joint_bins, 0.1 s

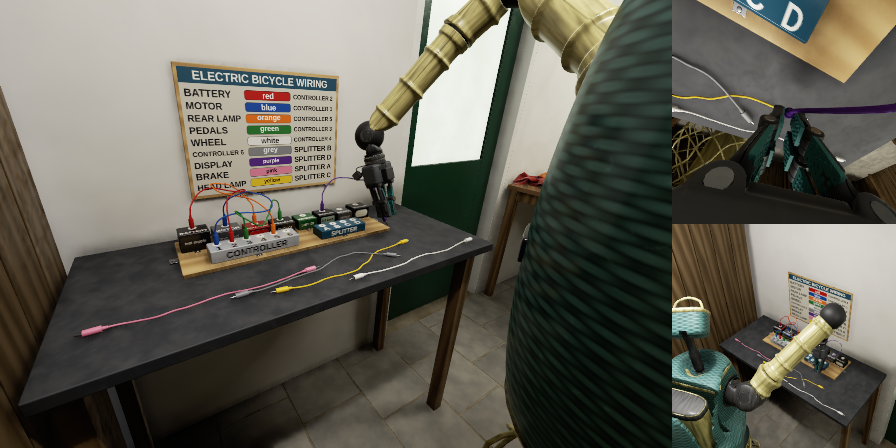R joints 141 37 4 112 -45 -57 32, 582 -424 107, -33 -1 -94, -20 -98 8, 11. Torso joints 658. Base. Camera 194 378 408, 54 -75 -37, -80 -59 3

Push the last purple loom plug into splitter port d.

131 124 125 133 122 145 139 0 128 128 128 128
